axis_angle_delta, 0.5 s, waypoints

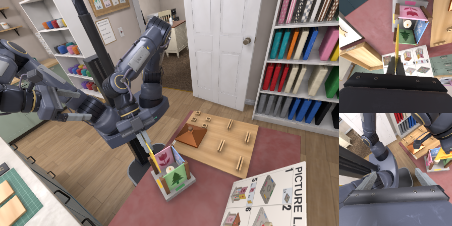R 256 -241 401, -10 74 -66, 94 -15 -31, 110. L 493 -163 270, 49 -12 -86, 24 97 0, 3. Base. Camera 815 -277 663, -63 45 -63, 69 70 -18

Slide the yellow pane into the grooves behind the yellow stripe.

right position: 0.0 0.1 0.0; rotation: -0.32 0.07 0.94 0.8
left position: -0.3 -0.5 -1.9; rotation: -0.68 -0.04 -0.74 0.2; gripper: 0.0
base: 0.0 0.1 0.0
